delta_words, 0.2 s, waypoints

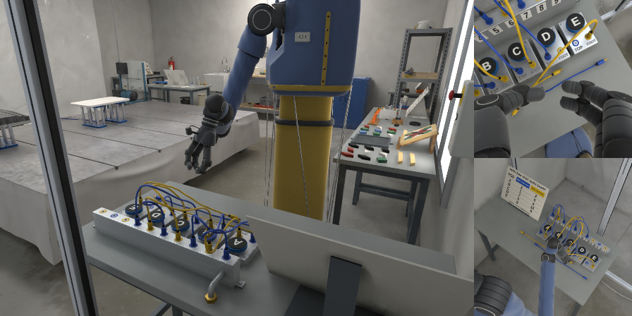R -157 438 1069, -30 93 -22, -50 4 86, 24, tips 0 -24 158, 15 23 160, -15 23 160. Base. Camera 605, 0 34 94, 100 0 0

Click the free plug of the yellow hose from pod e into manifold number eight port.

R right 47 down 4 near 27 tipnear 2 cw 7 tipright 6 open 1t500500500i500501501m500500500 B500500500
